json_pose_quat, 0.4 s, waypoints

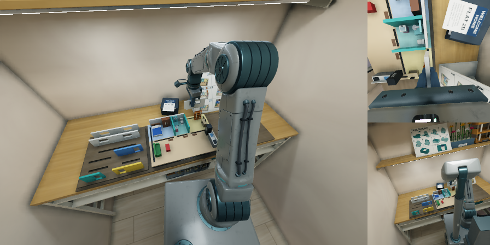R 560 44 155, -1 1 -100, 98 18 0, 8. Base. Camera 1 143 644, 65 -6 -76, -9 -100 0
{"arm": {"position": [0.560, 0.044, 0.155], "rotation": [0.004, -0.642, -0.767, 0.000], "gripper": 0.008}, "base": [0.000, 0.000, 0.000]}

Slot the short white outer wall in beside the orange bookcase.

{"arm": {"position": [0.559, 0.044, 0.081], "rotation": [0.001, -0.642, -0.767, 0.000], "gripper": 0.006}}
